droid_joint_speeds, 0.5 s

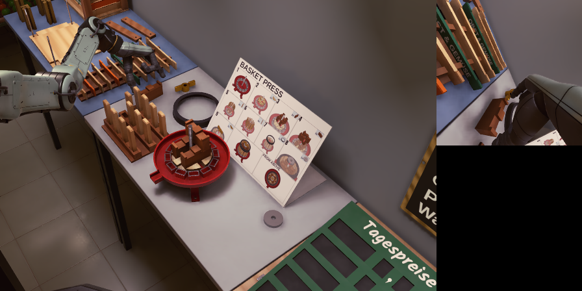R joints -71 44 48 -45 -81 35, 444 592 78, 24 -43 -87, 87 49 0, 71, tips 19 -5 148, 19 117 150, 8 52 90, -13 48 80. Torso joints 716. Base. Camera 371 -740 1103, 17 68 -72, 97 -23 0

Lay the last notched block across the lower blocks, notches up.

[0.00, 0.01, -0.17, -0.02, 0.11, 0.11, 0.38, 0.000, 0.000, 0.000, 0.000, 0.000, 0.000, 0.000, 0.000, 0.000, 0.000, 0.000, 0.000, 0.000, 0.000, 0.000, 0.000]
